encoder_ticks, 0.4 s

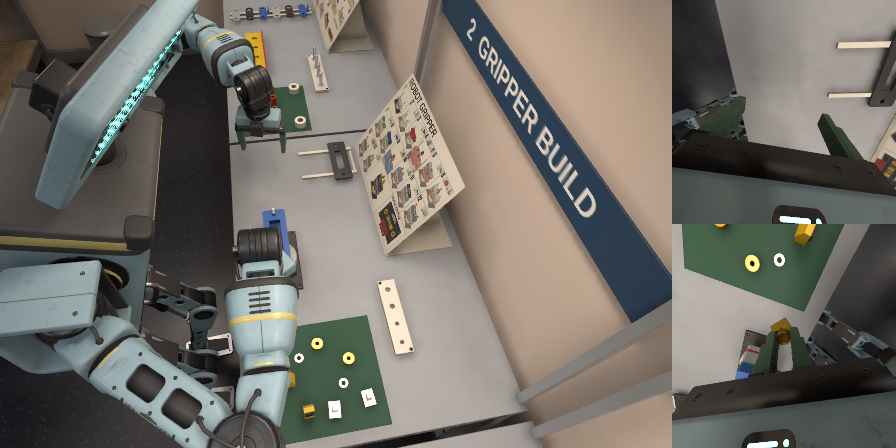R joints 107 47 -81 135 -88 97 -35, 340 -174 146, 0 -1 -100, -84 -54 1, 18. L joints 124 71 -103 133 -88 86 -43, 358 304 129, 0 0 -100, 97 -25 0, 102. Torso joints 450. Base. Camera 384 -565 971, 13 56 -82, 98 -18 3
3262,2584,1131,3582,1047,3151,1645,18,3457,2858,873,3558,1044,3027,1555,102,450,0,0,2048

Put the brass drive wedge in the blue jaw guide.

3354,2362,1134,3444,1124,3162,2084,0,3458,2859,874,3558,1046,3028,1554,102,450,0,0,2048
